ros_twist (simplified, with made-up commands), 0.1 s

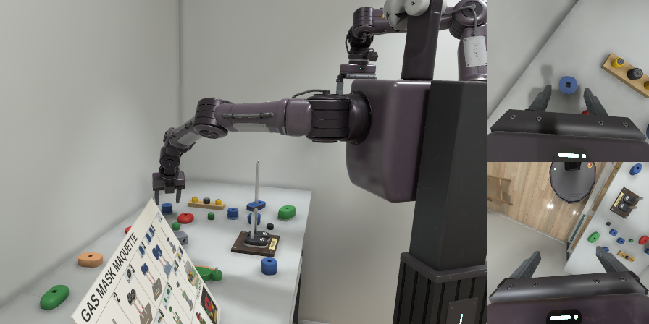R 442 -91 443, 0 0 -100, 0 100 0, 110. L 680 510 58, 47 -1 -88, -2 -100 0, 64. Base. Camera -747 696 536, 92 -31 -22, -31 -95 3

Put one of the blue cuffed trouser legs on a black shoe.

right_twist: {linear: {x: 0.006, y: 0.000, z: -0.002}, angular: {x: 0.00, y: 0.00, z: 0.00}}
right_gripper: {position: 0.110}
left_twist: {linear: {x: 0.041, y: 0.000, z: -0.075}, angular: {x: -0.01, y: 0.01, z: -0.05}}
left_gripper: {position: 0.064}
cmd_vel: {linear: {x: 0.000, y: 0.000}, angular: {z: 0.00}}
